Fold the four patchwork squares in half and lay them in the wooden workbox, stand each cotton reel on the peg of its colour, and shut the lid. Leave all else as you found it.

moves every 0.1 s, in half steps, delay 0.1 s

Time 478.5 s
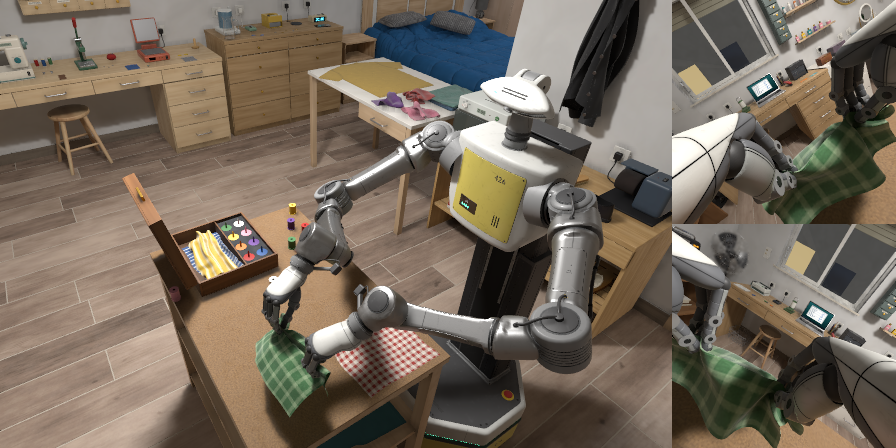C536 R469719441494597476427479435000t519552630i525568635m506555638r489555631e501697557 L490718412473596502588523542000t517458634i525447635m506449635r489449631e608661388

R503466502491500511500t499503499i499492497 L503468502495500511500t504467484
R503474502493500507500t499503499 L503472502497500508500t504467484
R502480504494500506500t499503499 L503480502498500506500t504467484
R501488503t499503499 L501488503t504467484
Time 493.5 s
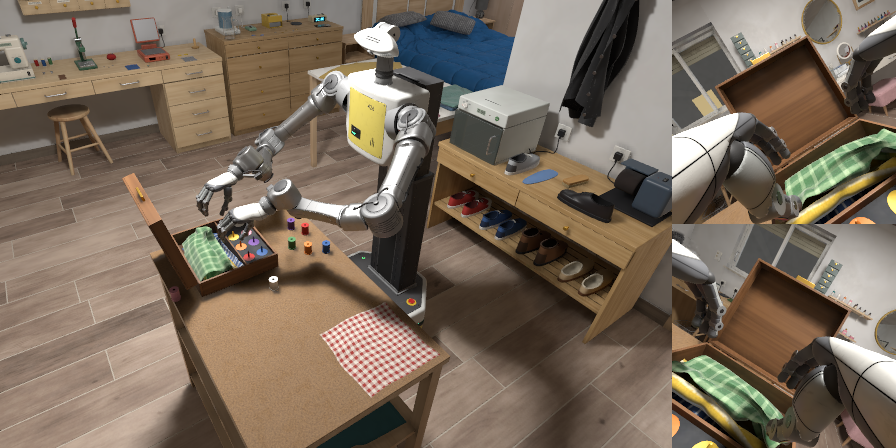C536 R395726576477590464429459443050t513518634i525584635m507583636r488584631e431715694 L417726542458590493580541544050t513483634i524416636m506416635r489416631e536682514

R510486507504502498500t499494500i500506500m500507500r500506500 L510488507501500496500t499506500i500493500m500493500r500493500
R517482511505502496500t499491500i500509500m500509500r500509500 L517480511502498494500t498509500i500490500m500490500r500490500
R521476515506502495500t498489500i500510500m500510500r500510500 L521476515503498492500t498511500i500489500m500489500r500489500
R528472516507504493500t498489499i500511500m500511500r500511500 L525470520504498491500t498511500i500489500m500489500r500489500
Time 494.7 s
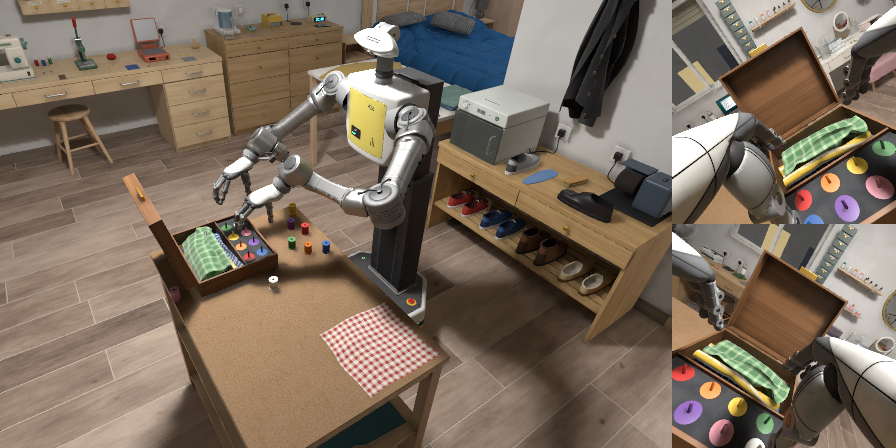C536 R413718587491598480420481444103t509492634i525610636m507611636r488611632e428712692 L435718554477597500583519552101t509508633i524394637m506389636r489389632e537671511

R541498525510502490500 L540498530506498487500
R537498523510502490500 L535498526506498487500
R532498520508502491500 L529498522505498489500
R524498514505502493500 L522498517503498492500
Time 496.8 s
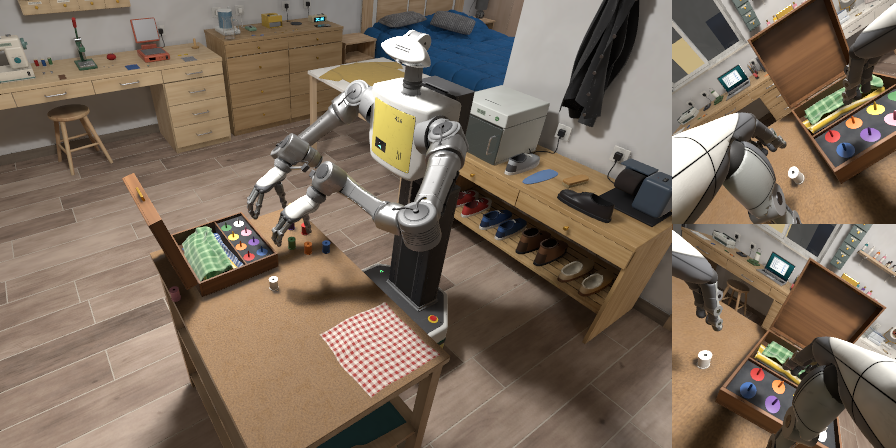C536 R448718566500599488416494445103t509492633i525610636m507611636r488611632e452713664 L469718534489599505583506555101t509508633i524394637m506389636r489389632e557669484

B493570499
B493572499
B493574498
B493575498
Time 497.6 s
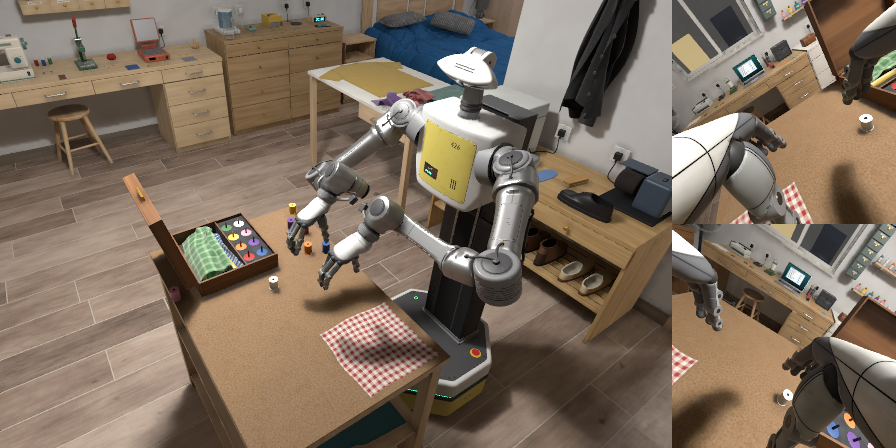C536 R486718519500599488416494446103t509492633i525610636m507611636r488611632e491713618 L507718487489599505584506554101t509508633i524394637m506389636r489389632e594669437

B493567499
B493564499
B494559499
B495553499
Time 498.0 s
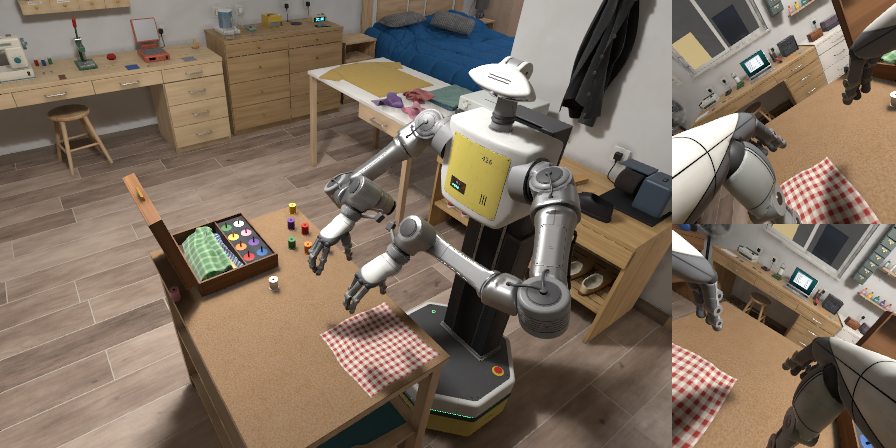C536 R504718498500599488416494446103t509492633i525610636m507611636r488611632e509713596 L524718465489599505584506554101t509508633i524394637m506389636r489389632e612669415

B496548499
B496542499
B496535499
B497528500
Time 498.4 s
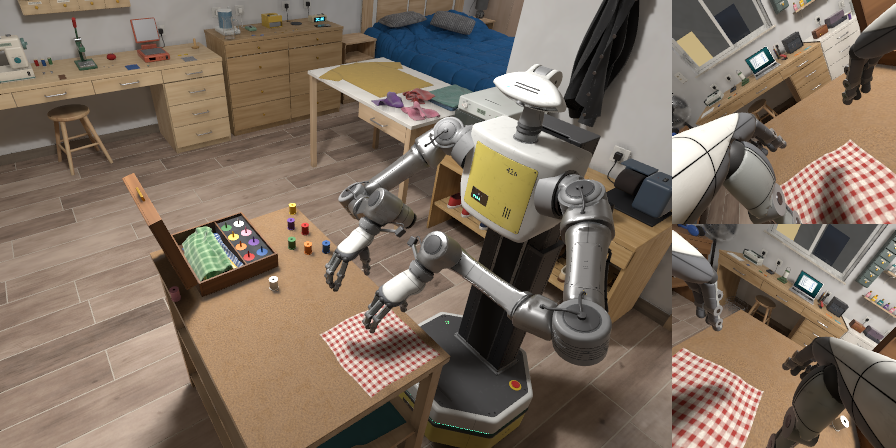C536 R514718484500599488416494447103t509492633i525610636m507611636r488611632e522713580 L535718452489599505584506553101t509508633i524394637m506389636r489389632e624669399

B498522500
B499514500
B499507500
hold
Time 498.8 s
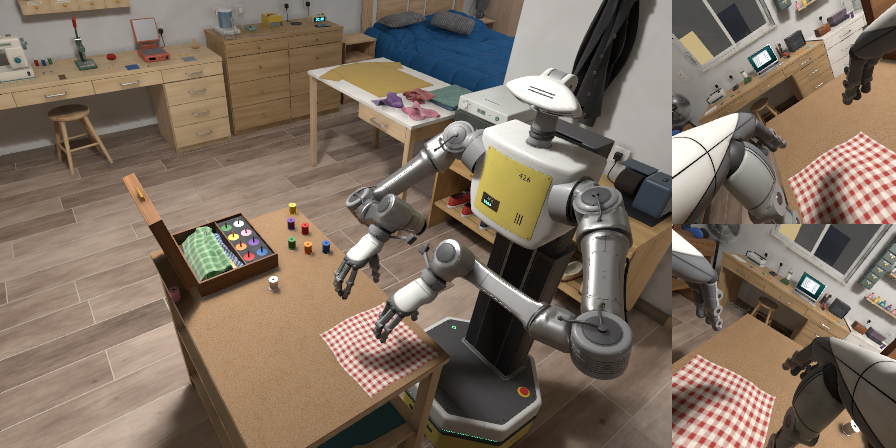C536 R520718476500599488416494447103t509492633i525610636m507611636r488611632e528713573 L541718444489599505584506553101t509508633i524394637m506389636r489389632e630669391

hold
hold
hold
hold
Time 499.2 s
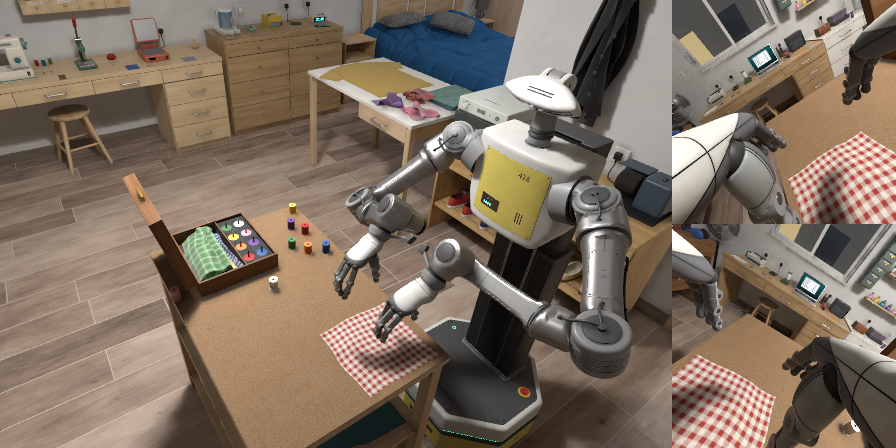C536 R520718477500599488416494447103t509492633i525610636m507611636r488611632e528713572 L541718444489599505584506553101t509508633i524394637m506389636r489389632e631669391

R502506501 L502508501
R503518502 L503518502
R503530502500498500500 L505528503500498500500
R504538501501498498500 L505536503501498498500
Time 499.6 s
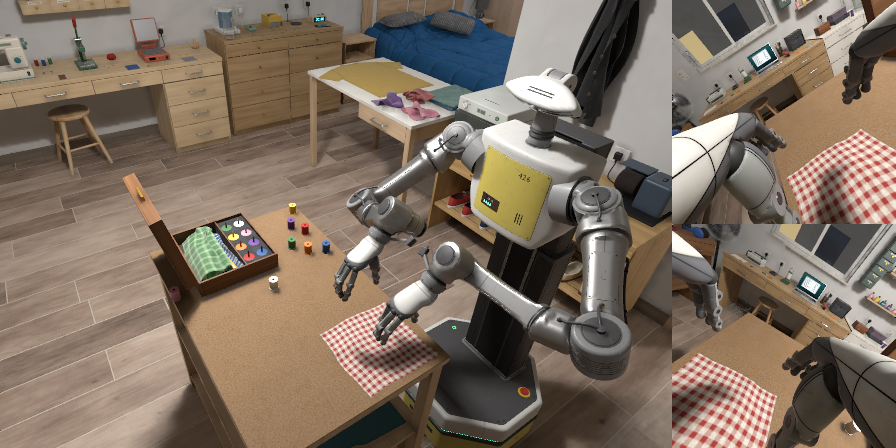C536 R521720477500599488416494447103t509492633i525610636m507611636r488611632e529714573 L541720444489599505584506554101t509508633i524394637m506389636r489389632e631671391

R503548499501498498500 L503548502
R504558498 L504558501503498499500
R504562501501498498500 L506562502e506536509
R503560502 L506562502
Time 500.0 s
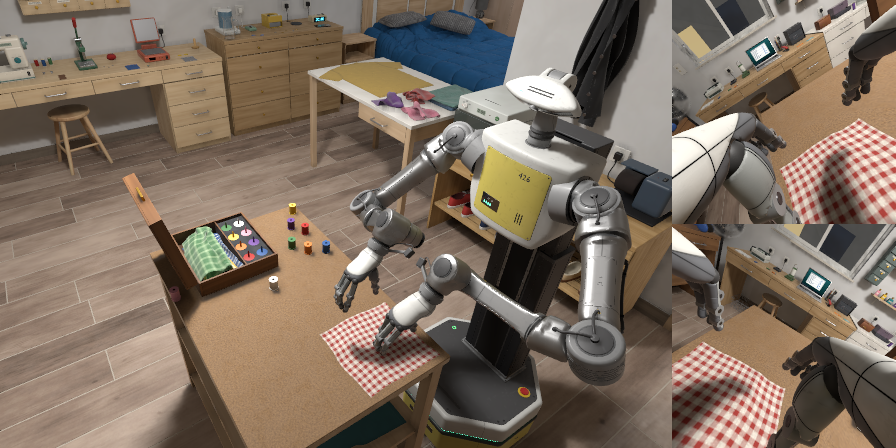C536 R521730476501599489416495445103t509492633i525610636m507611636r488611632e532718576 L542730444490599506584505555101t509508633i524394637m506389636r489389632e632677392

R503560502 L503560502500500500500
R503560502e517516518 L503560502
R503562502 L503560502
R501560503 L502558501500500500500
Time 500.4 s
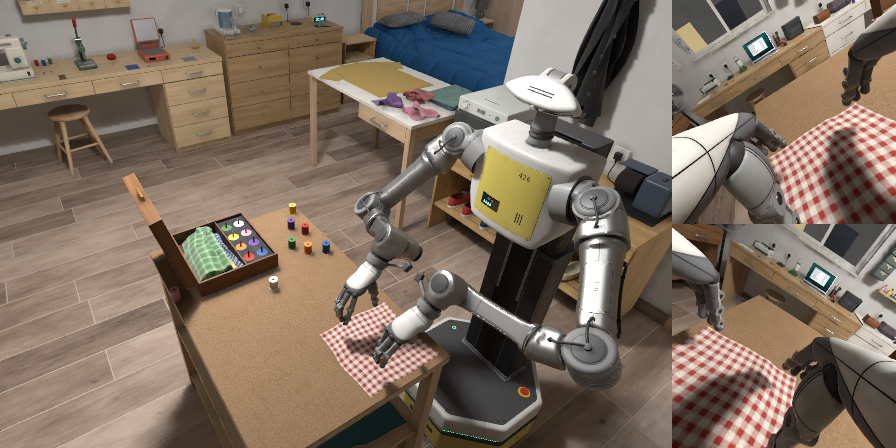C536 R522745476502599489417496445103t509492633i525610636m507611636r488611632e536723580 L543745444491599506583504555101t509508633i524394637m506389636r489389632e634685394

R502552501499500497500 L501552503e502528511
R502544501 L502546501e501522510
R502534501500500500500 L502534501500500500500
R501522503 L502522501
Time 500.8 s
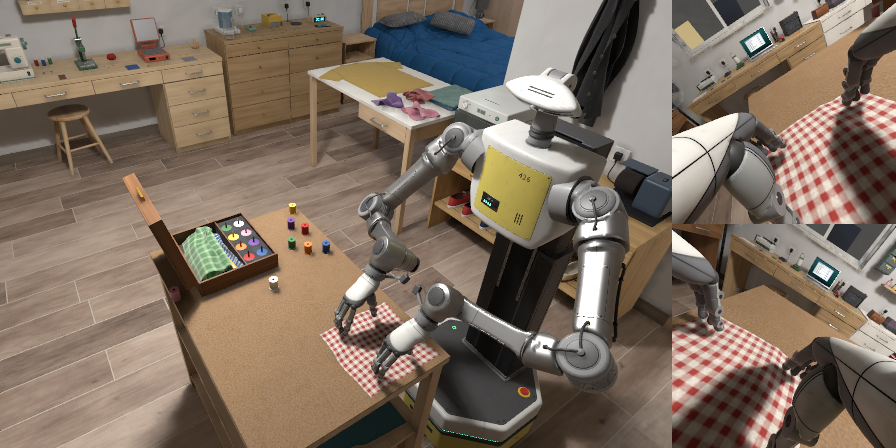C536 R522755476503599490417497445103t509492633i525610636m507611636r488611632e540726582 L543755445491599506583504555101t509508633i524394637m506389636r489389632e635691397

R501510503 L502510501
hold
L502498501
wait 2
R502500501 L502502501
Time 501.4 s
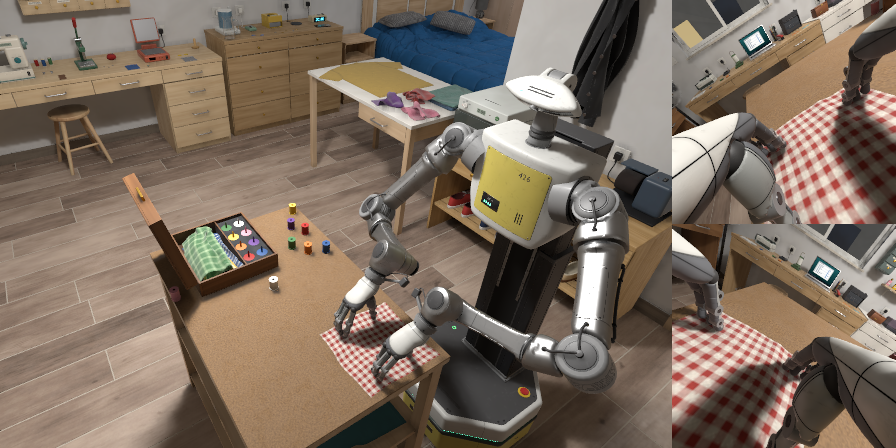C536 R521758476503599490417497445103t509492633i525610636m507611636r488611632e541727583 L543758445491599507583504555101t509508633i524394637m506389636r489389632e635693397

L502504501
R503502499 L501504503
L501506503
R502500501
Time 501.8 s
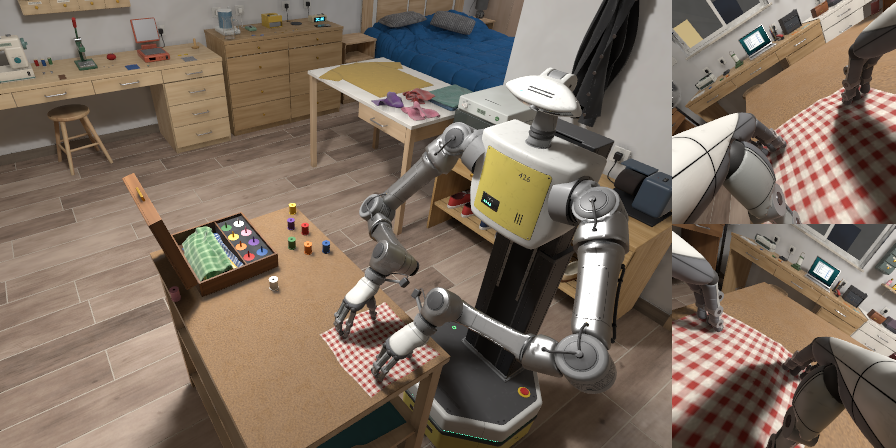C536 R522758476503599490417496445103t509492633i525610636m507611636r488611632e541727583 L543758445491599507583504555101t509508633i524394637m506389636r489389632e635694398

L501506503
R500502500
R500504500
hold
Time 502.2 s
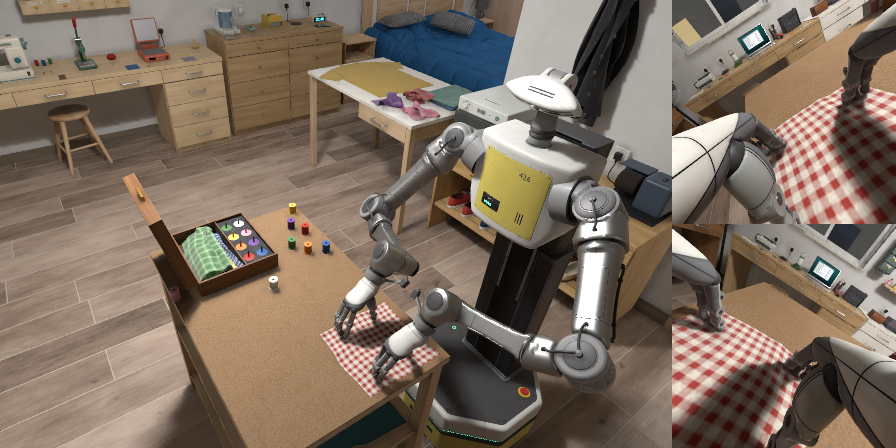C536 R522759476503599490417497445103t509491633i525610636m507611636r488611632e541727583 L543759445492599507584503555102t509509633i524394637m506389636r489389632e635693398

Lt500499501
hold
hold
Lt500499500
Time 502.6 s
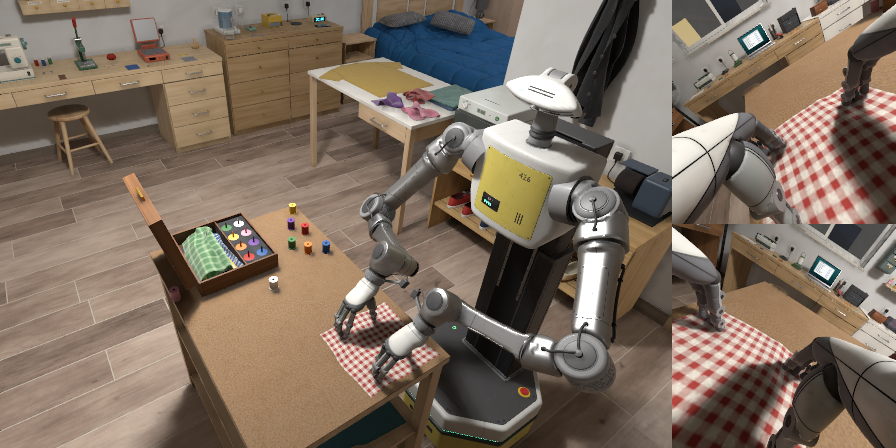C536 R522759476503599490417497445103t509491633i525610636m507611636r488611632e541727583 L542759445492599507584503555101t509508633i524394637m506389636r489389632e635693398

Rt500501501
Lt500492502i500499500m500502500r500504500
R502504501 Lt500485503i500503500m500505500
Rt500504501i500499500m500499500r500498500 Lt500481503i500505501m500506500
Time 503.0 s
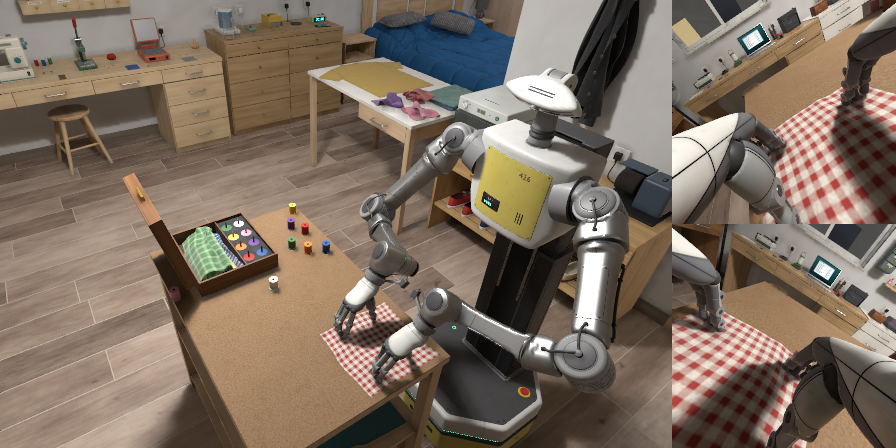C536 R522759476503599490417497445103t509492633i525610636m507611636r488611632e541727583 L543759445492599507584503555101t509509633i524394637m506389635r489390632e635693398

R502506501t500512503i500495501m500497500r500496500 L501506503499498502500t500481503i500505501m500506500r500503500
Rt500519503i499491502m500494500 Lt500487502i500501500m500503500r500503500
R502508501t500517503r500497500 Lt500491501i500499499m500501500r500503500
Rt500514502i500497501r500498500 Lt500495501i500497499
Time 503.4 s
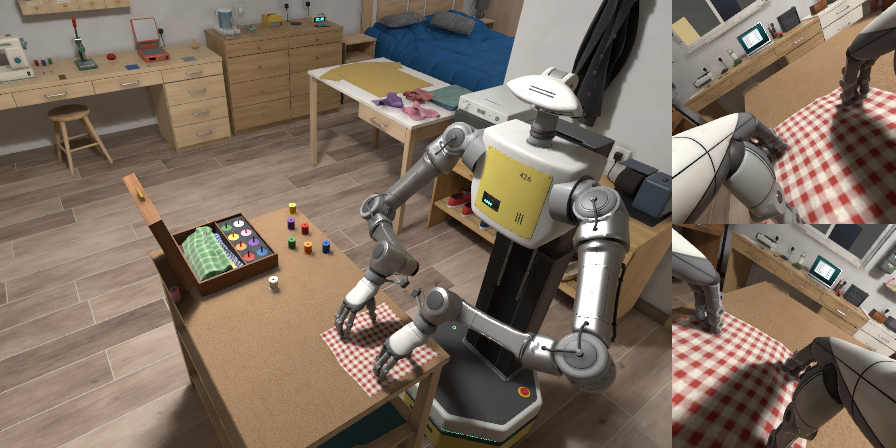C536 R522759476503599490417497444098t509493634i525607636m507609636r488608632e541727583 L543759445493599507584502555091t510504635i524399638m506395635r489394632e634693398

R498508499t500510502i500501500r500497500 Lt500496500i500496499r500502500
Rt500506501i500503499m499500500 L498506499t500496500m500499500
R498506499t500505501i500503499m500501500r500498500 Lt500497500i500498499
Rt500504501i500504499 L500506500r500501500
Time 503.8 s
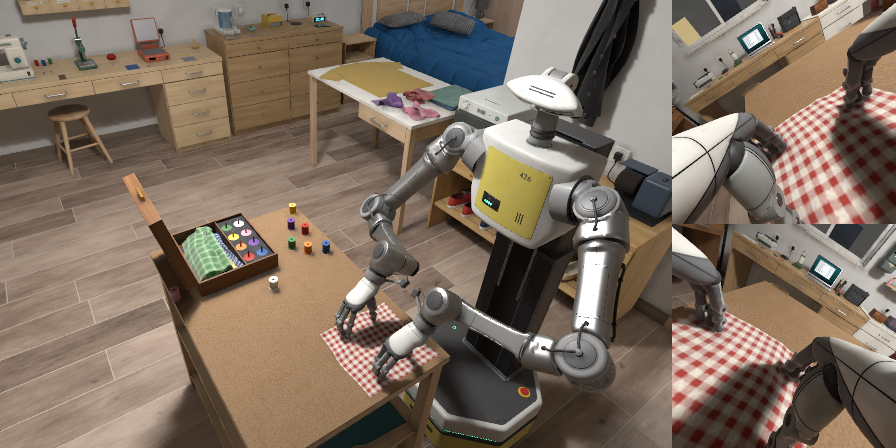C536 R522759476503599490417498445094t509494634i524603637m507605635r488605632e541727583 L543759445492599507583502555094t509506634i524395636m506396635r489397632e634693398

Rt500503500r500499500 Lr500502500
Lm500499500
Rt500503500i500501499
Rr500499500
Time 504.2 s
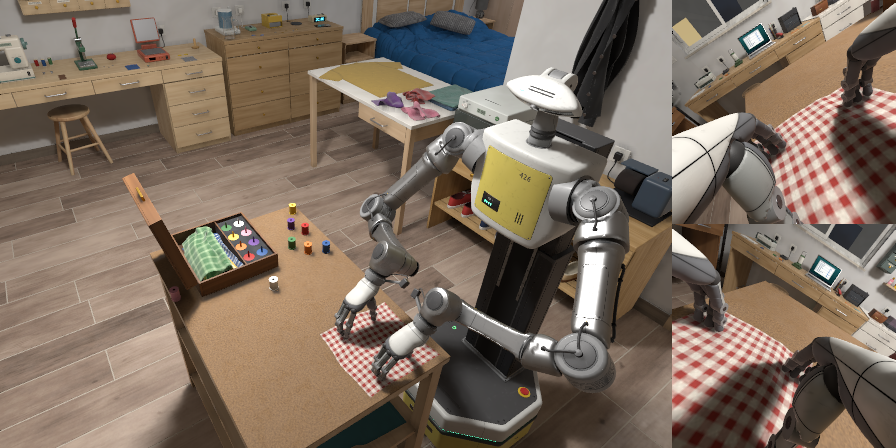C536 R522759476503599490417497445097t509493633i524607636m507606635r488604632e541727583 L543759445492599507583503555095t509507633i524394636m507396635r489399632e635694398

L500506500t500496501
Rr500499500
Rt500507501i500498500m500499500r500499500 Lt500494501i500502500
R500504500500500500500t501518502i500492501m500496500 Lt501482502i500508501m500503501
Rt501531502i500485502m500492500r500499500 Lt501469502i500514502m500507501
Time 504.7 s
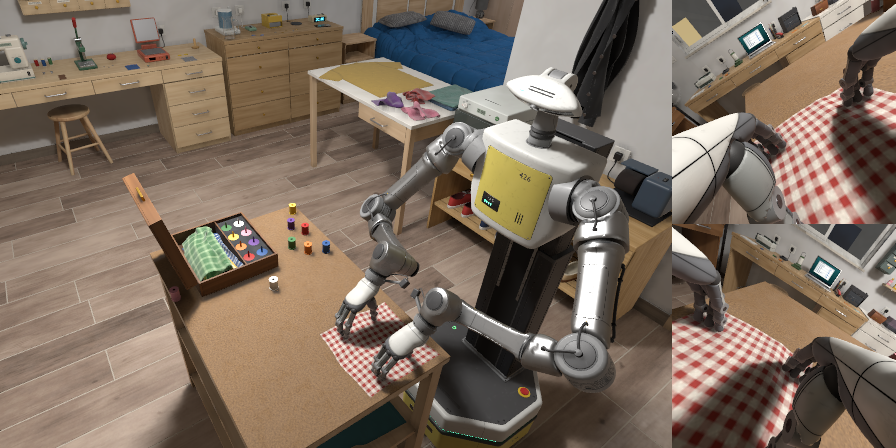C536 R522759476503599490417497445098t509492633i524607636m507606635r488602632e541727583 L543759445492599507583503555095t509507633i524395636m507396635r489399632e635694398

Rt502541500i499480501m500488500r500498500 Lt502459499i499518501m500510500r500501500
Rt502539498i499484500m500490500r500497500 Lt502461499i499514500m500510500
R496508499t502534496i500489499m500492500r500495500 Lt502465496i500510499m500507499r500503500
Rt502532491i500485496m500485498r500493500 L495508497t503465492i500514496m500514498r500506500
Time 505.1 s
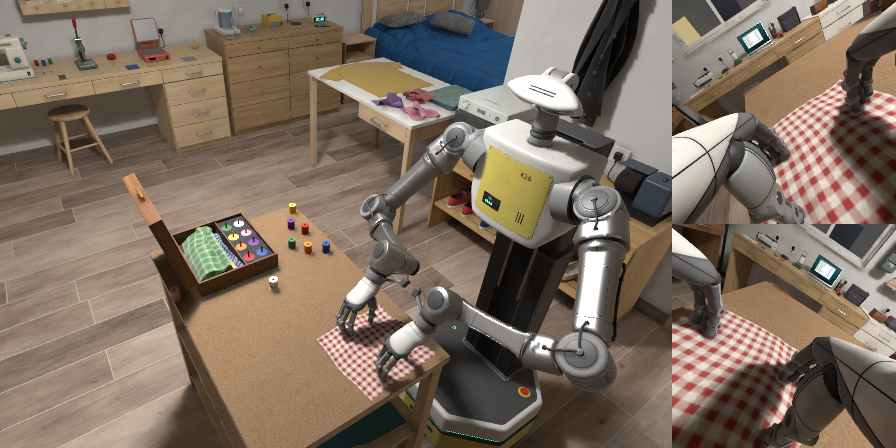C536 R522758477504599490417498444059t513516635i524586637m507595635r488600632e541727582 L544758445493599507583502555063t512488635i524414637m507405635r489400632e634693398

R498500499500500500500t502530490i500480495m500480497r500491500 L498500499500500500500t499509499i501507499m500501500r500501500
Rt501519492i499482495m499480497r500490500 Li501506500m500500501r500502500
Rt499510496i499488497m499484498r500489500 Li501502501m500501502r500504500
Rt498506499i500492498m500490499r500489500 Li500505500m500505501r500504500
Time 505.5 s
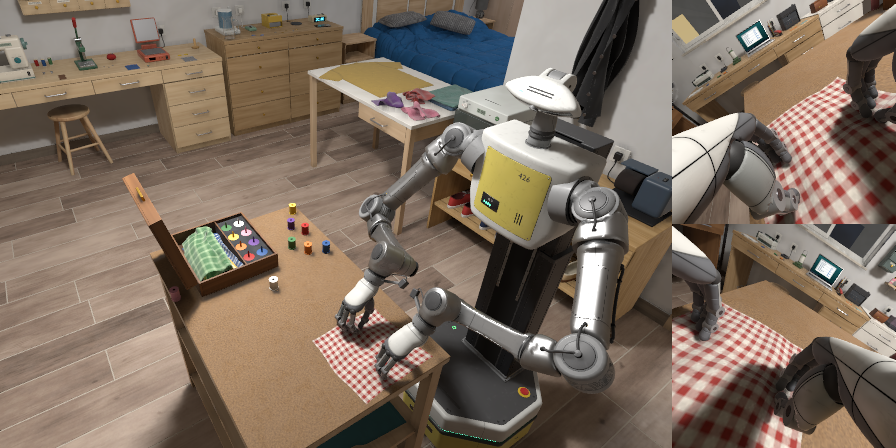C536 R521759476504599491417498444003t519550626i524565632m507575633r489590632e541727582 L542759445494599508583501555047t513481634i524424635m507411635r489403632e634693398

R503498502t498506499i500493499m500493500r500489500 Li500506500m500505500r500504500
Rt499508498i500492498m500494500r500489500 Li500506500m500506500r500505500
Rt499509497i499490497m500495500r500489500 Li500506500m500506500
Rt496481508i501506503m500505503r500499500 Li500506500r500505500
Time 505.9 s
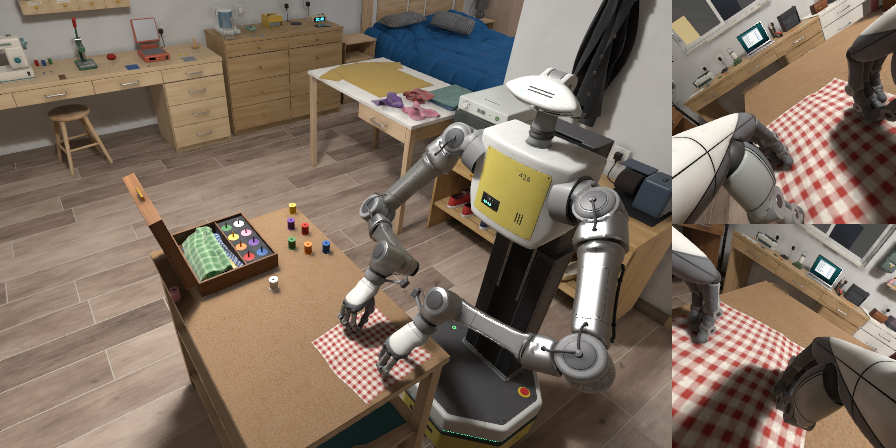C536 R522759476504599490417498444000t520553626i524562632m506565632r489578632e541727583 L543758445493599508583502555054t511493634i525430636m507415636r489408632e635693398

Rt497484508i501503503m500503504r500499500 Li500506500m500506500r500505500
Rt498489506i501501502m500500503r500497500 Li500506500m500506500r500505500
Rt500500502i500496501r500494500 Li500506500m500506500r500505500
Rt501504500i500494500m500495500r500494500 Li500506499m500507499r500505500
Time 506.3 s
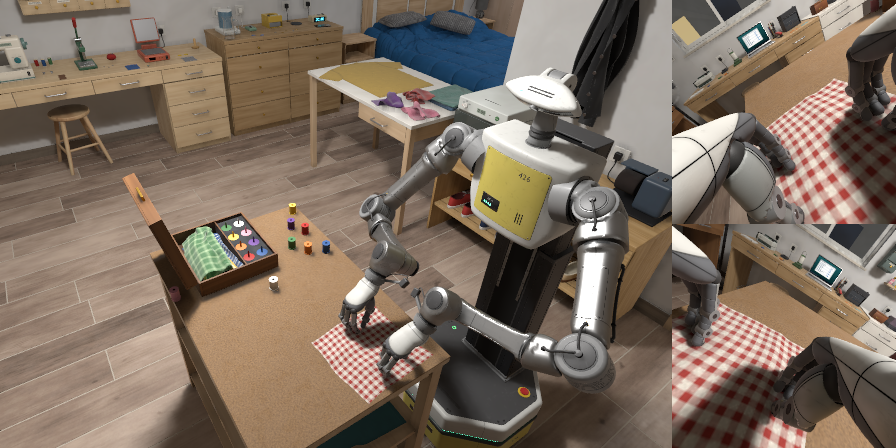C536 R522758476504599490417498444010t517539634i525566636m506565635r489571632e541727583 L543758445493599507583502555047t511493634i525438636m507421636r489416632e635693398

Rt501505500i500494500m500494500r500494500 Li500507500m500507499r500506500
Rt501505500i500493499m500494499r500494500 Li500506499m500507499r500506500
Ri500494500m500499499r500494500 Lm500506500r500506500
Rt501504500i500494499r500494500 Li500503500m500505500r500506500
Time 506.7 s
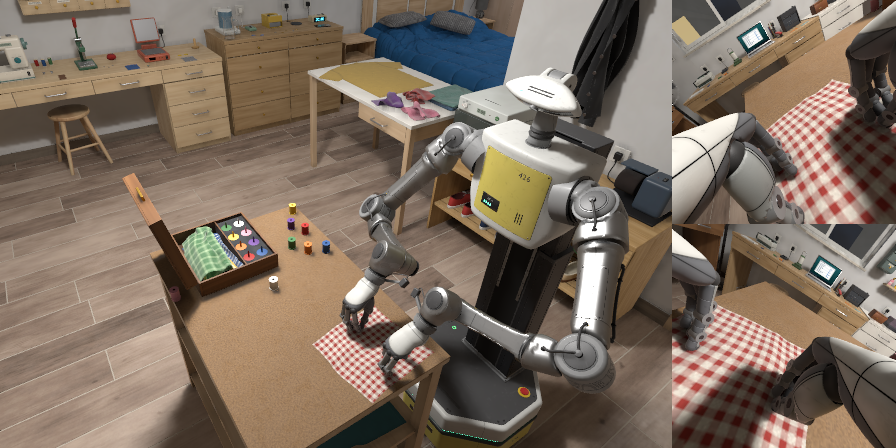C536 R522758476503599490417497444000t517544634i525558636m506561636r489563632e541727583 L543758445493599507583502555040t511493634i525446635m507428635r489423632e635693398

Rt501505500i499494499r500494500 Lm500506500r500506500
Rt501512496i498492497m500495499r500492499 Lm500506500r500506500
Rt503524489i496486494m500491497 Lm500506500r500506500
Rt504534481i494479490m500488495 Lm500507499r500506500
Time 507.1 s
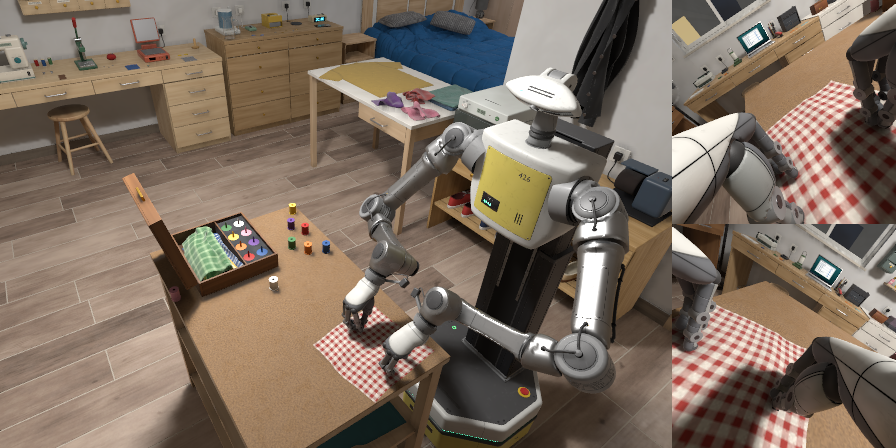C536 R522758476504599490417498444000t518546635i526556636m506561635r489555632e541727583 L543758445493599507583502555036t511493634i525450634m507432636r489430632e635693398

Rt504532482 Lm500508499r500506500
Rt503530484m499494497 Lm500507499r500506500
Rt503529484 Lm500507499r500506500
Rt503529484 Lm499507499r500506500
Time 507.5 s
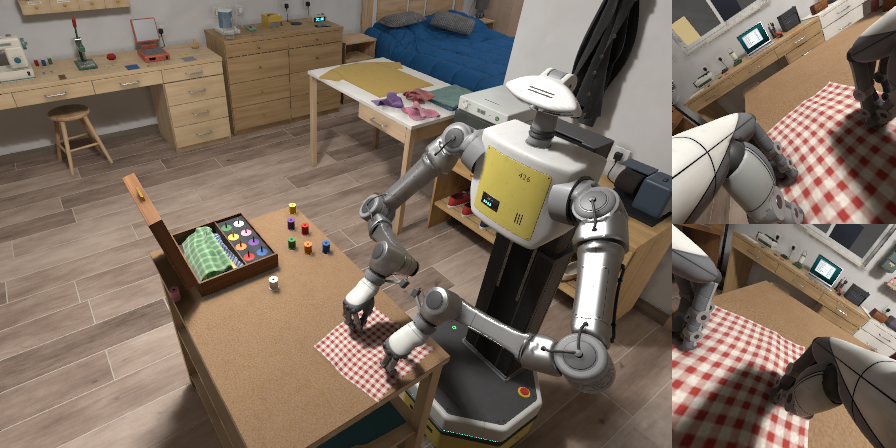C536 R522759476504599490417498444000t519551633i527557636m507555633r489552631e541727583 L543758445493599507583502555033t511493634i524450634m507438636r489438632e635693398

Rt503529485 Lm499506500r500506499
Rt503529484 Lm500506500r500506499
Rt503529484 Lm500506499r500505500
Rt503528484 Lt503475498i498505498m500505497
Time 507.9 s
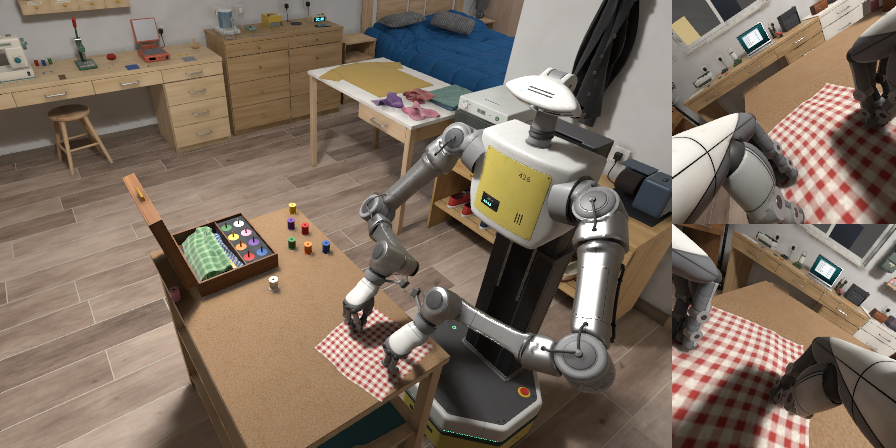C536 R522759476504599490417498444000t519551633i527557636m506553632r489552631e541727583 L543758445493599507583502555030t511493634i524450634m506443636r489444631e634693398

Rt503528484 Lt504462493i496512494m499507495
Rt503528484 Lt505455489i495516492m499510495
Rt503528485 Lt503471490i497510494m499509496
Rt503528485 Lt501478492i496509495
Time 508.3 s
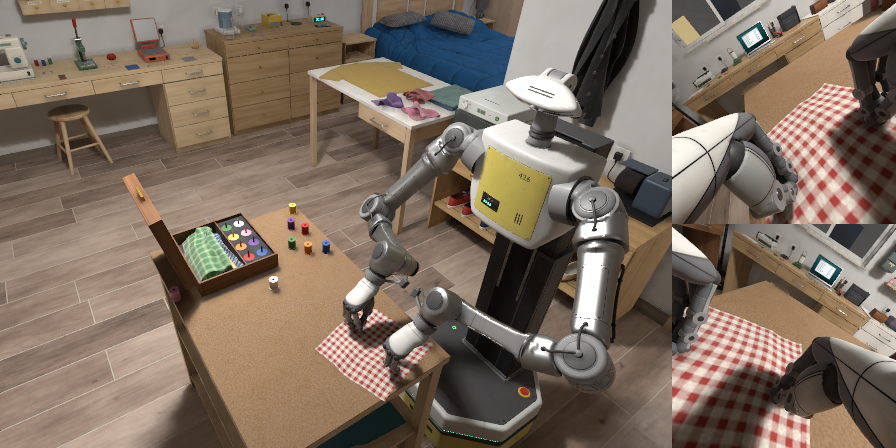C536 R522759476504599490417498444000t519552633i527557636m506553632r489552631e541727583 L543759445493599508583502555000t516465631i524456632m506453632r489448632e635693398

Rt503528485 Lt499504503i501494502m501495504
Rt503528485 Lt499501503i502491503m501490504r500496500
Rt503528485 Lt500498503
Rt503528485 Lt501494501i501496502m500496501r500498500
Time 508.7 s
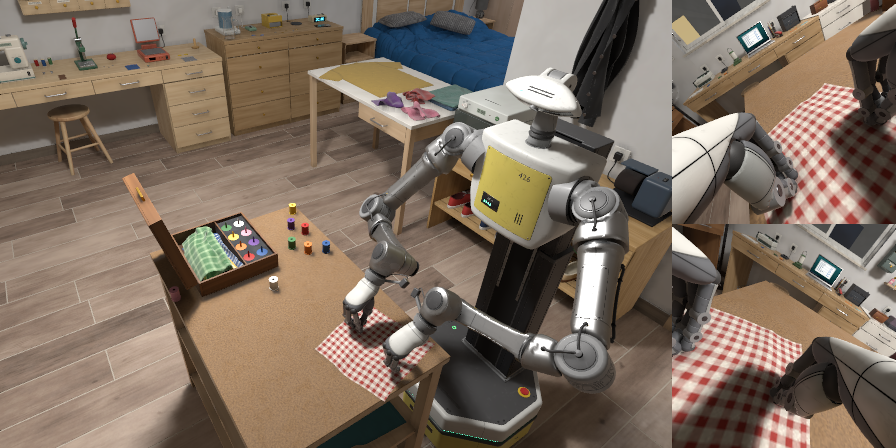C536 R522759476504599490417498444000t519552633i527557636m506553632r489552631e541727583 L543759445493599508583502555000t516465633i524450634m506450634r489448632e635693398

Rt503528485 Lt501494501i500502500m500502501r500503500
Rt503528485 Lt501494500
Rt503528485 Lt501494500
Rt503528485 Lt501493499
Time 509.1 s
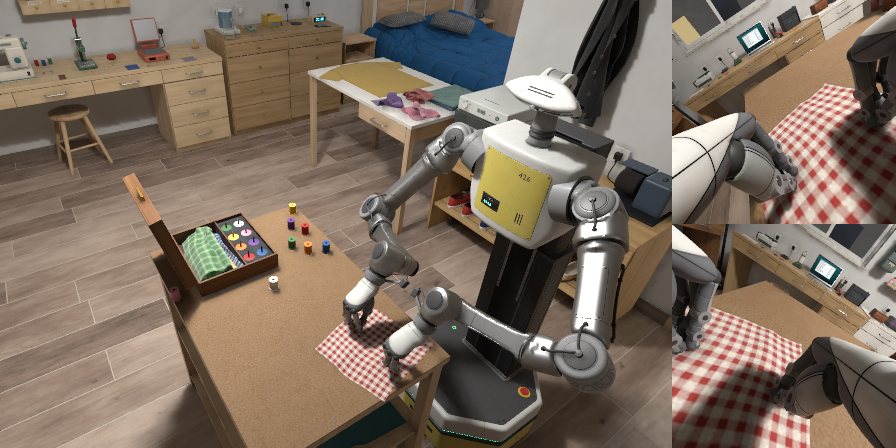C536 R522759476504599490417498444000t519552633i527557636m506553632r489552631e541727583 L543758445493599507583502555000t517459635i525448635m506448636r489448632e635693398

Rt503528485 Lt501492499
Rt503528485 Lt501490497i499505498m500503498
Rt503528485 Lt503477491i497511495m500506496
Rt503528485 Lt504466483i494518491m499510494
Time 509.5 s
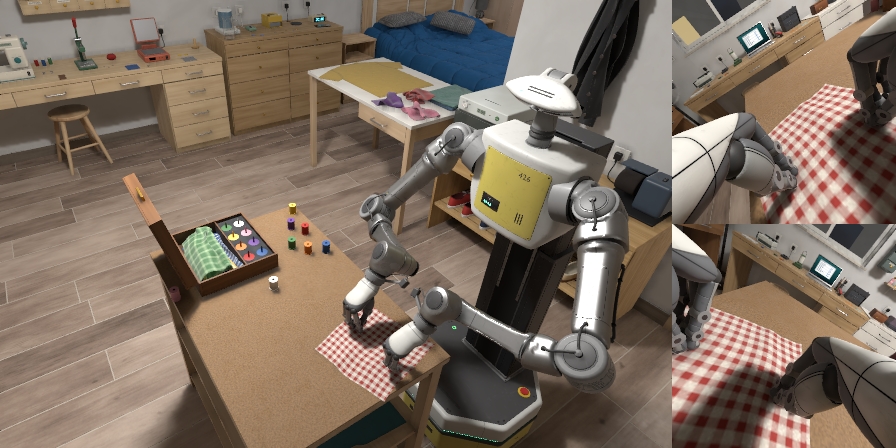C536 R522759476504599490417498444000t519552633i527557636m506553632r489552631e541727583 L543758445493599507583502555000t517457636i525448635m506448636r489448632e635693398

Rt503528485 Lt505464482i494518491m499510494
Rt503528485 Lt504465482
Rt503528485 Lt504467483
Rt503528485 Lt504468483i494521490
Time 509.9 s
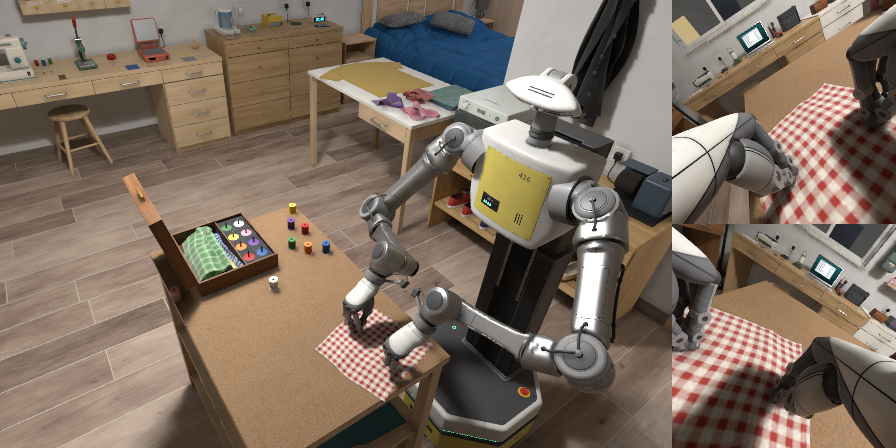C536 R522759476504599490417498444000t519552633i527557636m506553632r489552631e541727583 L543759445493599508583502555000t518453634i526447635m507451634r489448632e635693398

Rt503528485 Lt504467483
Rt503528485 Lt504467483
Rt503528485 Lt504467483
Rt503528485 Lt504467483
Rt503528485 Lt500502500i500499500m499494501r500496500
Rt503528485 Li500498500m498494501
Rt503528485 Lt500502500i500498500m498494502
Rt503528485 Lt505476489i495517493m499508498r500503500
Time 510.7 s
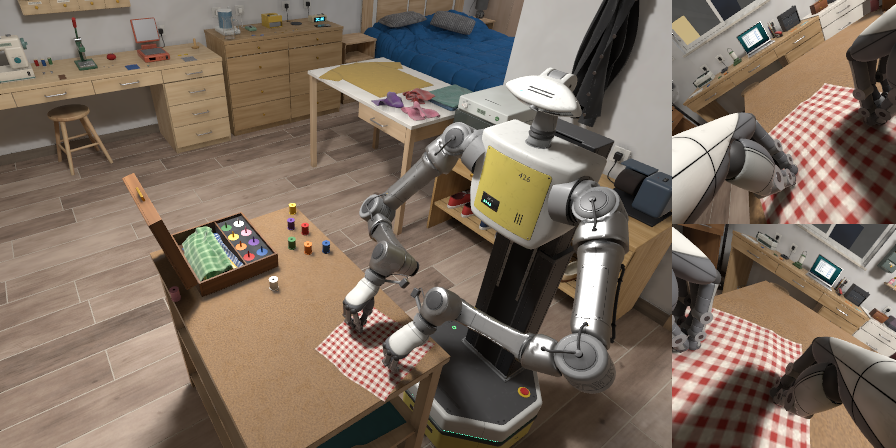C536 R522759476504599490417498444000t519552633i527557636m506553632r489552631e541727583 L543759445493599508583502555000t518454634i526444636m507448634r489446631e635693398

Rt503528485 Lt507467483i494522490m499512495
Rt503528485 L502500501i495523490
Rt503528485 Li497524489
Rt503528485 Lm501503499
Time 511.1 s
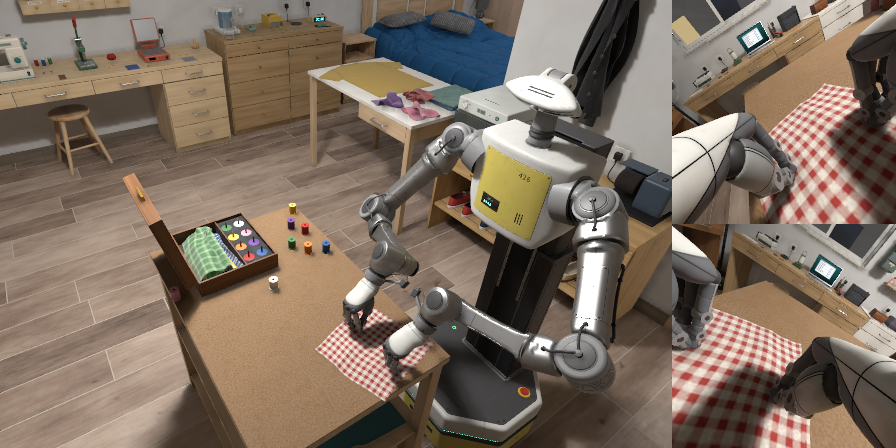C536 R522759476504599490417498444000t519552633i527557636m506553632r489552631e541727583 L543759445493599508583502555000t519450633i526443637m504455632r489450631e635693398

Rt503528485 Lt503471485i493523489
Rt503528485 Lt503471485
Rt503528485 Lt503471485
Rt503528485 Lt503471485m501503498
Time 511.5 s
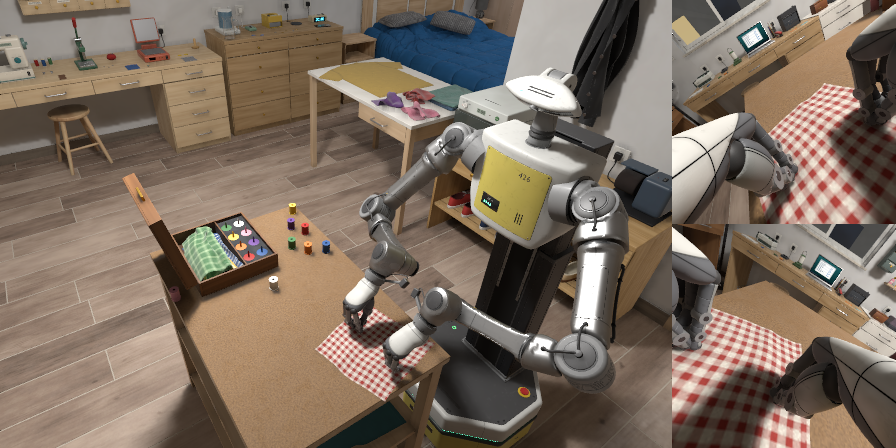C536 R522759476504599490417498444000t519552633i527557636m506553632r489552631e541727583 L543759445493599508583502555000t519450633i526444636m505456632r489449631e635693398

Rt503528485 Lt503471485
Rt503528485 Lt503471485
Rt503528485 Lt503472485
Rt503528485 Lt503472485
Rt503528485 Lt503472485
Rt503528485 Lt503472485
Rt503528485 Lt503472485
Rt503528485 Lt503472485
Rt503528485 Lt503472485
Rt503528485 Lt503472485
Rt503528485 Lt503472485
Rt503528485 Lt503472485
Rt503528485 Lt503472485
Rt503528485 Lt503472485
Rt503528485 Lt503472485
Rt503528485 Lt503472485
Rt503528485 Lt503472485
Rt503528485 Lt503472485
Rt503528485 Lt503472485
Rt503528484i493479490 Lt503472484i494522490
Rt501520490i495486494m501503501r500506502 Lt501480490i495516493m501496501r499493502
R502496501t496487503i500510502m501522505r500525505 L502496501t496512502i502488502m501471507r499473505
R502494501t492455504i500540502m501544505r500545503 L502494501t492542504i502460502m501446507r500453502
R501492503t491445501i500548499m500546502r500546500 L502492501t492550503i503453499m501445504r499453499
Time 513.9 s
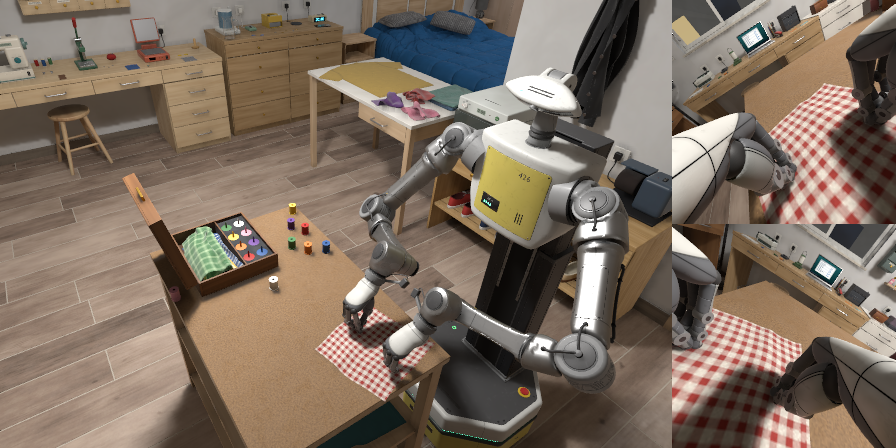C536 R522759476504599490417498444000t519551633i526559637m506559634r489559633e541727583 L543758445493599508583502555000t519449633i525440637m506450633r488440634e635693398

R499492502t493455497m499534499r501536496 L500492500t493546498i499464497m500462498r501464495
R500490500t496476496i497518496m500520497r500515497 L499492502i497483496m500477496r501485497
R502488501t499491498m500508498r500507498 L501488503m500490497r501494498
R502488501m500503499 L503486502m500497499
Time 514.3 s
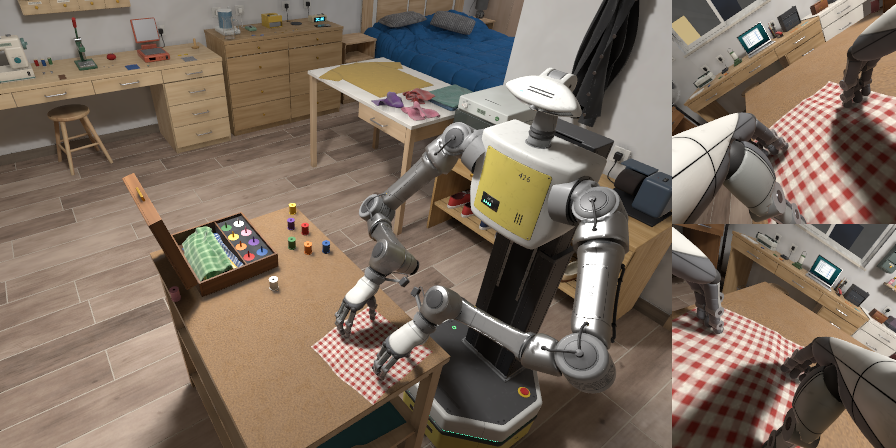C536 R522757476504599491417498444096t509495634i526607636m506607636r489608632e541727582 L543757445493599508583502555092t510504635i526397638m507393636r489391632e634693397

R502488501i500501500 L502488501
R500488500500498500500 L502490501500498500500
R498490499 L502492501
R497492498500496500500 L502492501500496500500
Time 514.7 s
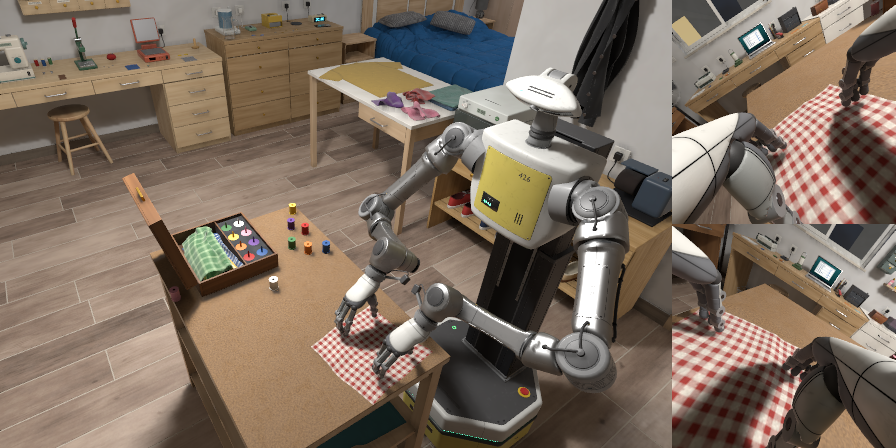C536 R522755476504599491417498444101t509492633i525610635m506610635r489610632e540726582 L543755445493599508583502555099t509507634i524395637m507390635r489389631e634692397

R497492498500496500500 L502494501500496500500
R497494498500496500500 L502494504500496500500
R498496499500496500500 L503496502500496500500
R498496499500496500500 L503496502500494500500
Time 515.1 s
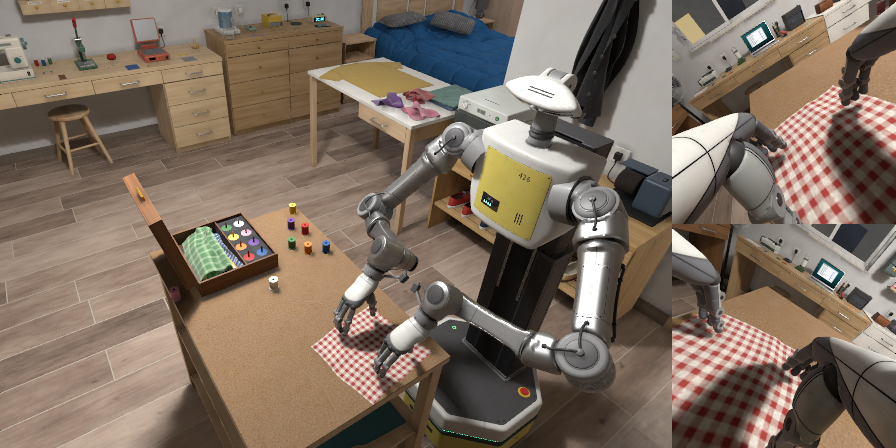C536 R521754476504599491418498442101t509492633i525610635m506610635r489610632e539725582 L543754445493599508582502557099t509507634i524395637m507390635r489389631e634692397

R497496498500496500500 L502496501500494500500
R497496498500494500500 L502496501500496500500
R497498498 L502498501500496500500
R498498496498496499500 L502498501500496500500
